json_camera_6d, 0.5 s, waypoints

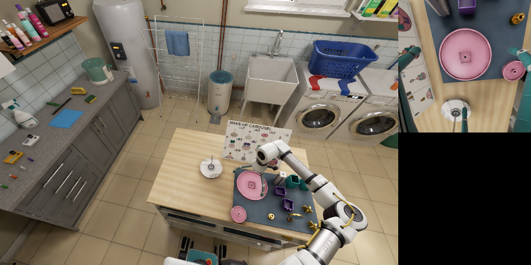R 332 281 1043, 1 63 78, -72 54 -43, 175, tips 0 -117 186, 101 58 186, -100 58 186. Base. Camera 1111, -1 -63 -78
{"arm": {"position": [0.332, 0.281, 1.043], "rotation": [0.691, 0.560, -0.457, -0.723, 0.541, -0.430], "gripper": 0.175, "thumb": [0.000, -0.117, 0.186], "index": [0.101, 0.058, 0.186], "middle": [-0.100, 0.058, 0.186]}, "base": [0.000, 0.000, 0.000]}

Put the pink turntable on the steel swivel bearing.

{"arm": {"position": [0.353, 0.326, 1.084], "rotation": [0.691, 0.564, -0.453, -0.723, 0.541, -0.430], "gripper": 0.175, "thumb": [0.000, -0.116, 0.186], "index": [0.101, 0.058, 0.186], "middle": [-0.101, 0.058, 0.186]}, "base": [0.000, 0.001, 0.000]}
